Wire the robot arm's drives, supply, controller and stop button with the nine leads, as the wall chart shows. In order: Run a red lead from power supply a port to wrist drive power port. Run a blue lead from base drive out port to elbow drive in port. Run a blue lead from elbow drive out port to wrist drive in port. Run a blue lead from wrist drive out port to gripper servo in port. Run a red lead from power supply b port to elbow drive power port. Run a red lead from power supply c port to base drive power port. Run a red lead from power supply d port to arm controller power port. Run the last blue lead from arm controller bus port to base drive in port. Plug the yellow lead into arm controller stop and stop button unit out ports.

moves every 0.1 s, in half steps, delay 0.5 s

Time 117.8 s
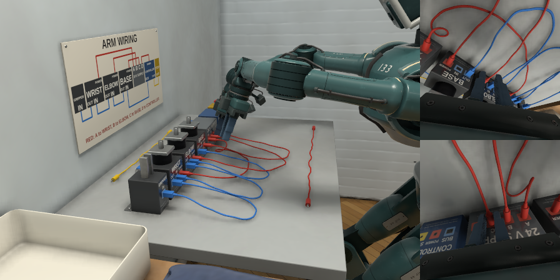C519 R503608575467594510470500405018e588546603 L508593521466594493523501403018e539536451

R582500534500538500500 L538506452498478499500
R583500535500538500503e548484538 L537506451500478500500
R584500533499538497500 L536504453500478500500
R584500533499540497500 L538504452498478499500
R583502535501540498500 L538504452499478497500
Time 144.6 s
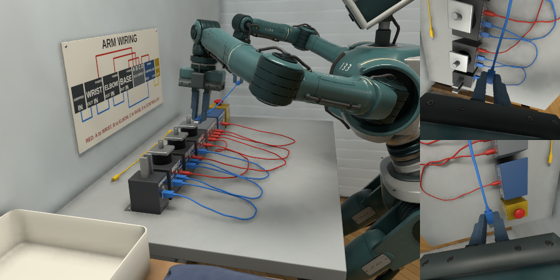C519 R526567607493599511405490530015e595531634 L489567487487599495595511470014e526531423

R505530482499466497500 L525528547499536497500
R505530482499464497500 L523530546499536497500
R505530482499464497500 L522530548499536497500
R502530483499464497500 L521530547499536497500
R499530484501464498500 L519530546499536497500
R497530485501464498500 L516532547499536497500
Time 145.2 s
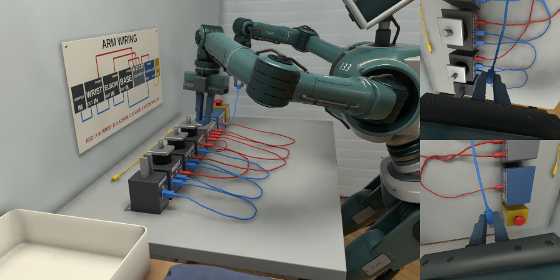C519 R526571605492599510401491514015e595533634 L492571493487599496589510455014e525532426

R496530487501466498500 L513532548498534499500
R490532488499466497500 L509530548498534499500
R489532487499464497500 L506532548498536499500
R486532488501464498500 L504532549499536497500
R485532490502464501500e486504493 L502532548499536497500
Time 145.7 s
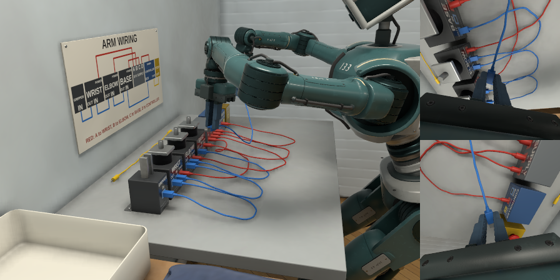C519 R527580600492599507402493481015e594537635 L498579505489599499569507428014e521535433

R482532491501464498500 L499532549498536499500
R482530491501466498500 L499532549499536502500
R482532491501466498500 L499532549499534502500e496506543
R481530493502466501500 L498532546498534499500e496508546
R483530493502466501500 L498530539498534499500
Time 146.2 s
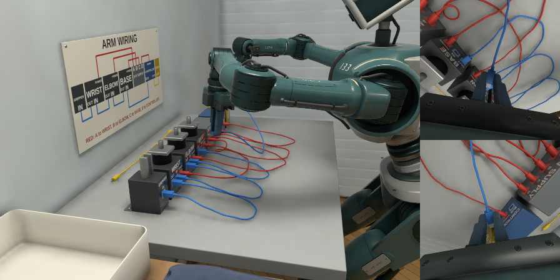C519 R524589597492600505415496447015e591541634 L500589519490600501539504408014e517540446

R487530495501466498500 L496530529498534499500
R488528498501466498500 L495530518497534501500
R489530499503466499500 L494530511497534501500
R491530500503466499500 L493530505498534499500
R493528501503468499500 L492526503498532499500
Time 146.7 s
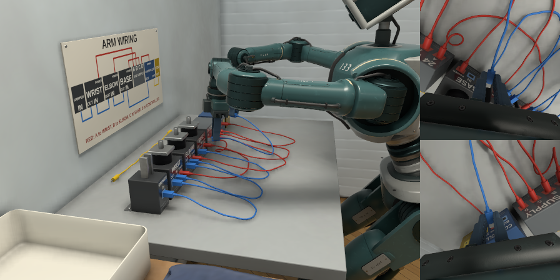C519 R519597595491600504434497425014e588543632 L500596531491600502511503401014e516542456

R496518503502480501500 L496518503500520500500
hold
hold
L498498499500500500500
hold
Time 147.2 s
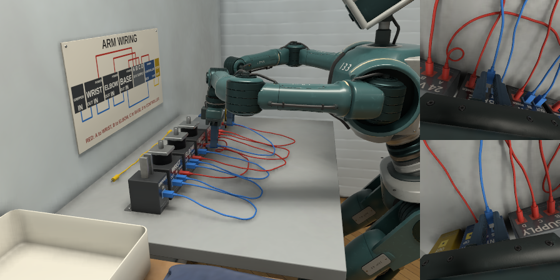C519 R516605594492600503461499408014e585547631 L499604536492600502479500402014e516547461

L500500500
hold
hold
hold
L502500501
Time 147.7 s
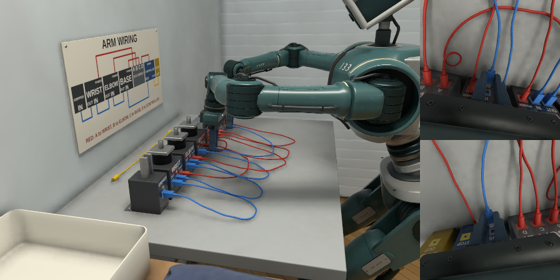C519 R516607595491600503470500405014e585548631 L498607536492600503470500405014e516548461

R500500500500498500500
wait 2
R496500500490500502500 L496500503507500499500
R493500501481500506500 L494500503514502498500
R492500503480498508500 L492500503515502497500
R495500502483498507500 L495498502513500498500
R496500500487498504500 L495498502510500498500
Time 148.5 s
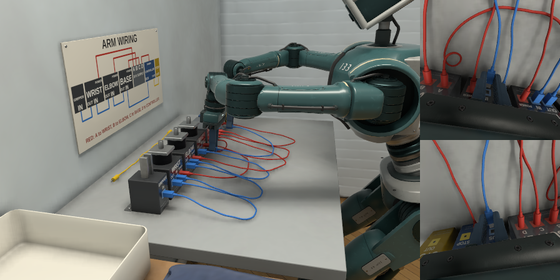C519 R516607595491600503470500405014e585548631 L498607536492600503470500405014e516548461

R497500501492500503500 L497500501507500499500
R492500503 L495500502
R489500503 L489500503
R487500504 L487500504
R485500503 L485500503
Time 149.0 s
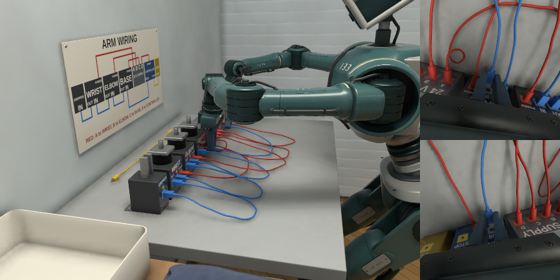C519 R514607595486598489472485405014e589550634 L497606537494599513470511405014e516550456

R482498504 L483500507
R478500504 L480500508
R477500506 L477500509
R475500505 L477500510
R475500505 L477500509
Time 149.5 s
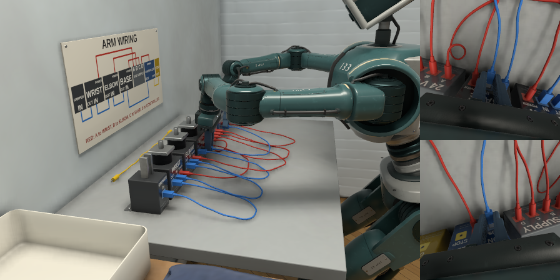C519 R512607596486598486472483406014e589551633 L495606537494599516470513406014e516551456

hold
hold
hold
R475500505
hold
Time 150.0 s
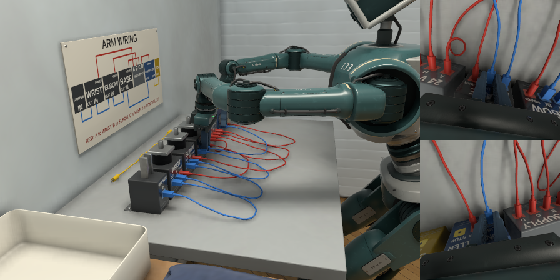C519 R510607596489598486472484405014e586551632 L492606538495599514470512405014e516551459

R477500506
hold
hold
R490500502 L495500504
R502502496 L504502500
R505502496
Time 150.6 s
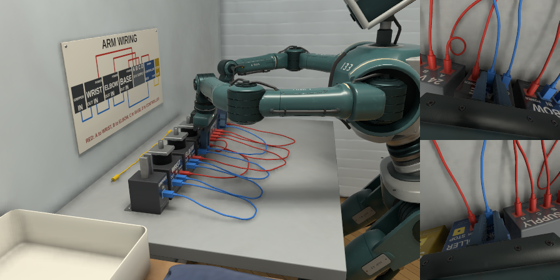C519 R510607597489598486472484406014e585551631 L492606538496599514470512406014e516551459

L504500500
R504500497 L504500500
hold
R504500497498498499510 L504500500501500498510
R502500496498498499507 L504500500501500498507
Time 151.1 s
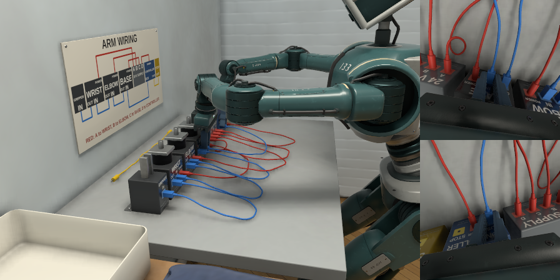C519 R510607596486598487471483406014e586551632 L492606538494599516470513406014e516551458

L500500500
R499496502 L496496498
R501486503 L499486497
R507462504500504500500 L501462489500498500500
R512440504497508501500 L504442479503494499500
R516424499495518502500e518468509 L502434458505482498500
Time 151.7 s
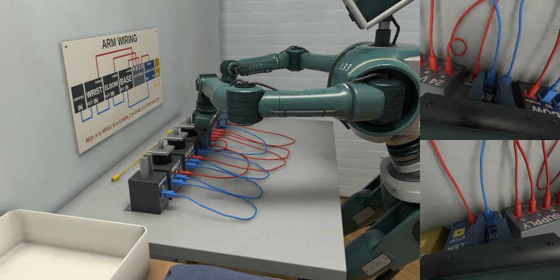C519 R510607596485598486472482406021e587551633 L493606538494598516470514406022e516551457

R520422492492528503500e526464511 L498438438508472497500
R515424490489532503500 L497440428511466497500
R506432492489534503497 L495442427511466497500
R490442497489536503500 L488444433513466498500
R473456504490536506494 L480450435512464499497
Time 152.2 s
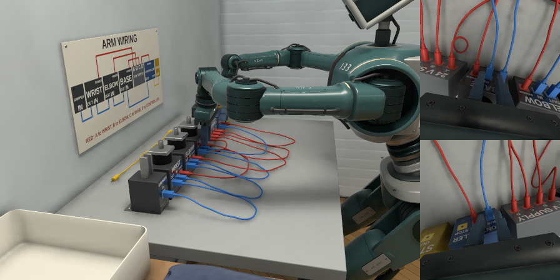C519 R511600597485598486470481406021e589549633 L493599536494598517472514405021e516548454

R454470510490534506500 L463460445512464499500e520486449
R441482514490534506495 L448470457512466499495
R427490518491536509500 L430482470511466501500
R419496521493536510500 L416490479512464504496
R415498524493534510500 L409496484512464504500
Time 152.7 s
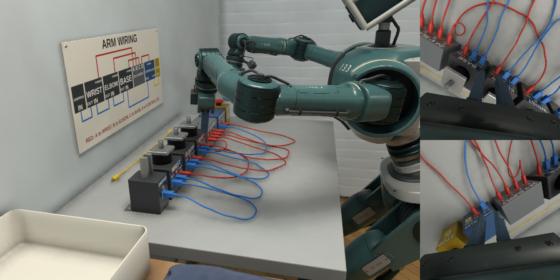C519 R513579595476595482442471423015e593541635 L491582517489596525504526403021e521542431

R417500524493534510491 L404498486511464506500
R420506524494536511500 L401500487511466506500
R424516521496536512500 L404502490510466507492
R430528522496534512500 L409514493510464507500
R435540520496534512500 L415528498509464509500
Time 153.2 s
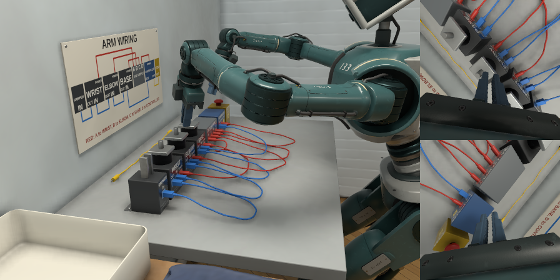C519 R497576599465592484425462446009e586540631 L476576508481593530531535412008e522541427

R440550520498536512500 L423544505509464509500
R445560519498536512500 L429558510509466509500
R447562520498536512500 L434568513508466511500
R449564521500536513500 L438572515507464513500
R449564521500534513500 L437572517507464513500
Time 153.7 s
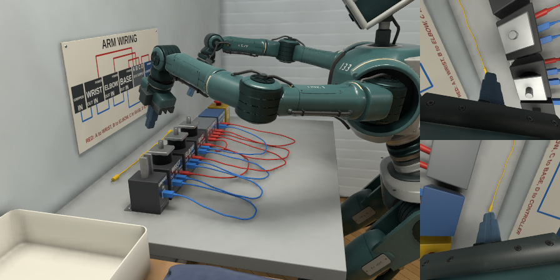C519 R475580606452587493416452477000e574543622 L448577505465589530558546432000e519544437

R450564519500534513500 L440572516507466513500
R452560518502532513500 L445568514505468512500
R458552516503528511500 L453558512503472511500
R474532511502518505500 L472532510
R491512504
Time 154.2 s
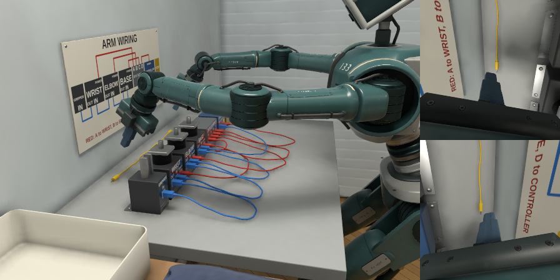C519 R462593611444582508418443503000e567549615 L432591507451584524571554455000e516550446

L499500502
R500500500502500501500
L500502500500498500500
hold
hold
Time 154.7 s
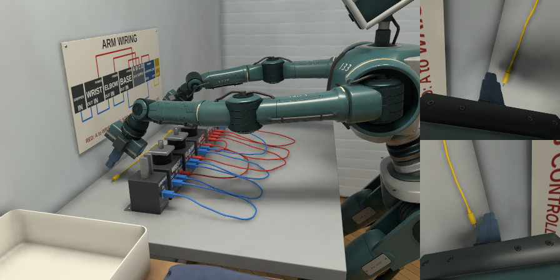C519 R451607616440577523427436523000e558557601 L419607510440579514575562476000e516558464

hold
hold
B501502500
B502507500
B503511500
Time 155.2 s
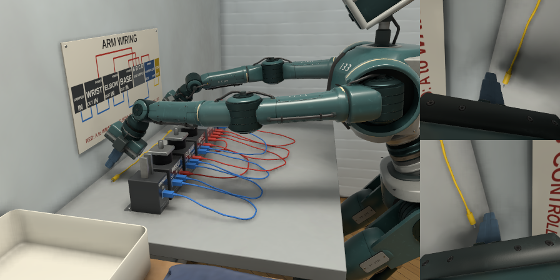C519 R451607616440576524427436523000e558557601 L419607510439578513575562477000e516558465

B503511500
hold
hold
hold
hold
hold
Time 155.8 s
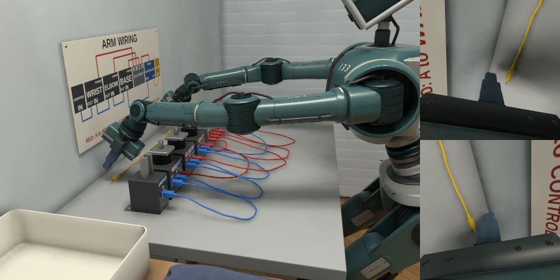C519 R449607613440576524427436523000e557557599 L417607508439578513575562477000e515558462

hold
R505520512499500497500 L504518513
R511538522498500495500 L508538524
R509546518498500495500 L507548522499500497500
R507540508497500492500 L505540507497500492500
R521526495496500482500 L522524496494500481500
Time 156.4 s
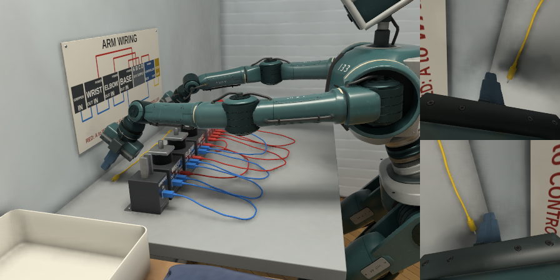C519 R449607612440576524427436523000e556557598 L416607507439578513575562477000e514558461

R540512489492500471500 L540510487492500471500
R551500484490500468500 L554502483491500466500
R554502483490500468510 L555502481489500465510
R541486490493500474508 L545488487492500473508
R529472492496500482516 L531472492493500483514
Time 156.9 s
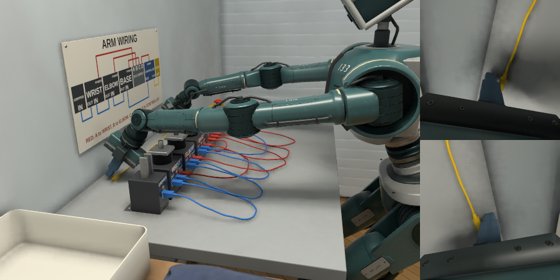C519 R451616615445581523423441524000e555561594 L418616510443581512578558476000e516562469

R515466492498504490500 L520466497495496488500
R510470494501508494521 L516470499495492493525
R508478493502510492500 L517476502494490495500
R508480493504512493500 L516480499492490494500
R505488494 L511488501496492495500
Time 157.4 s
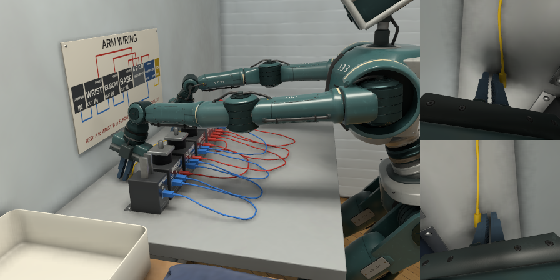C519 R463615612468593516411464528007e555557595 L430615507466594505590534472006e515558468

R503496499
hold
hold
hold
hold
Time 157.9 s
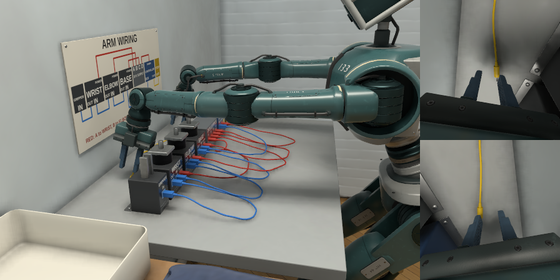C519 R465608610475595519411470534032e554553593 L435608507472596498594526477032e515554471

R498512499500500500513 L500514500500500500503
R498522499500500500516 L499526502
R499528497 L499532502
R500528500 L499528502
R500526500500500500496 L500526500
R500522500500500500483 L499520502502502501490
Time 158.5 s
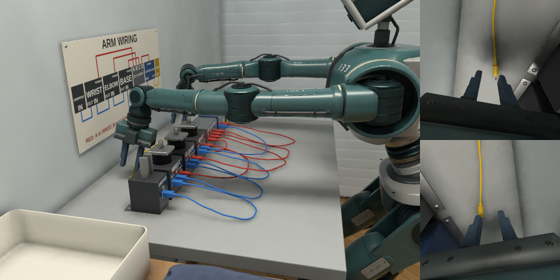C519 R465608610475595519411470535032e554553593 L435608507472596497594526478032e515554471

R500514500 L500512500
R500508500500500500483 L500506500500500500486
R500506500 L500506500
R500508500 L499506502
hold
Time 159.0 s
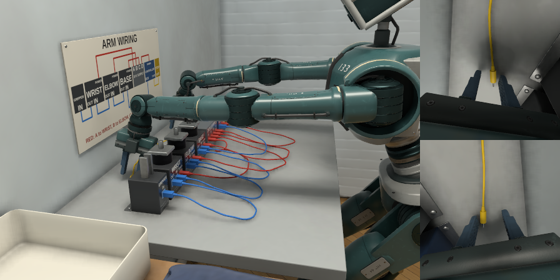C519 R465615610475595519411470535044e553557591 L435615507472596497594526478035e516557473

hold
hold
R500506500500500500482 L500506500500500500482
hold
hold
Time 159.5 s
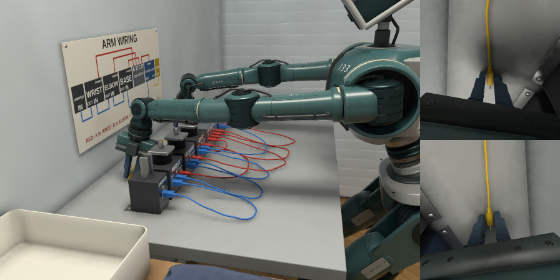C519 R465617610475595519411469535018e553558591 L435616507472596498594527478018e516558473

R499504502
hold
hold
R499478502 L500478500
R502448501 L500450500
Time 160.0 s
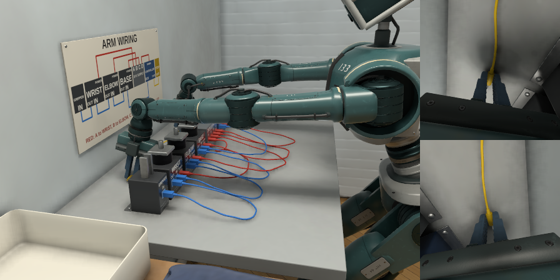C519 R465617610475595519411469535012e553558591 L435616507472596498594527477012e516558473

R508420497497500496500 L506422497499500497500
R518410496497498492500 L514410494498502495500
R528406494497496489500 L523404491497504492500
R535402493496496487500 L531402489498504487500
R538400493494496486500 L534400486498504487500
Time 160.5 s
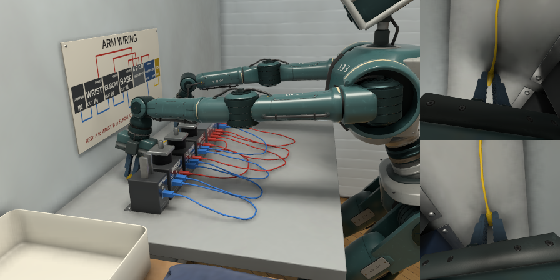C519 R465612610475595519411469535012e554555593 L435612507472596498594527478011e515556471

R539402491496494487500 L534402486498506487500
R546406490496494487500 L540406485498506487500
R557416487496496487500 L550414483497504489500
R567442483497498489500 L563440479497502492500
R576468479 L573468477
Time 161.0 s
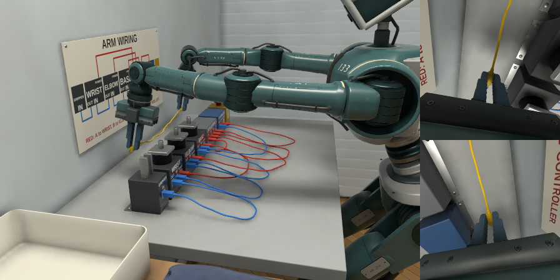C519 R471589608482597515408478533012e555545596 L440589505479598497595520475011e515546467

R585484476499498497500 L582486473499500497500
R595494473 L592494471e512498404
R602502470 L600500469e520490406
R603504468 L603504468e526482412
R594502470e558488544 L596504471e526484428
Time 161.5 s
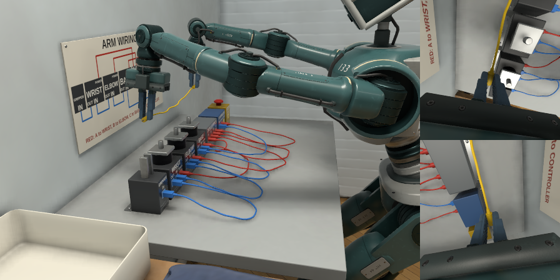C519 R486569604492599512405488530012e561533603 L454568500486599495595512470011e515534457

R583502476499502497500e552486534 L582504477
R558504483e535492520 L558504485
R527504492 L526502493
hold
hold
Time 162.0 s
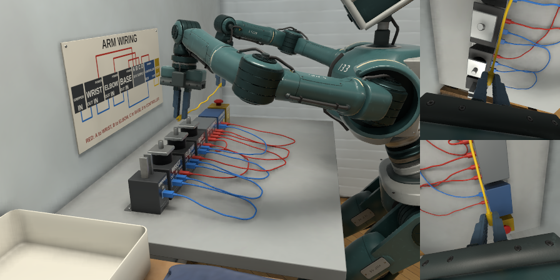C519 R511567596491599512405488529012e578533622 L479567492486599495595512470011e519532432

hold
hold
B500498499
B499494496
B498488491
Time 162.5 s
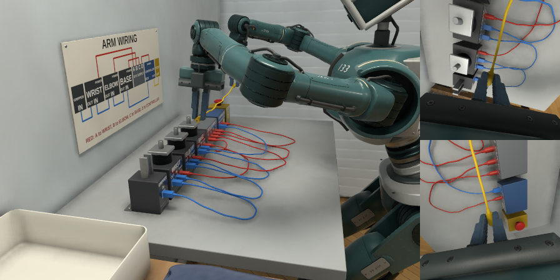C519 R521568593493599512405490530012e586531627 L489567489487599495595510470011e522531424

B497482486
B496476482
B495471479
B495467477
B494465475
B494465474
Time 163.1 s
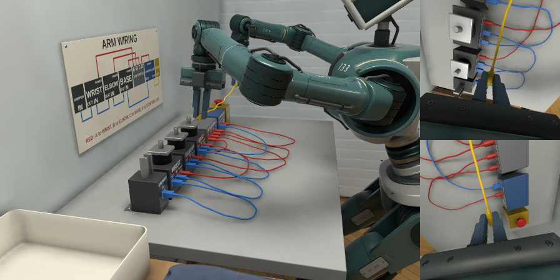C519 R524568598493599512406490532012e588531629 L490568494487599495594510469011e522532427

B494465474
R500500500 B494467475
B494469477
B495473480
B497478484
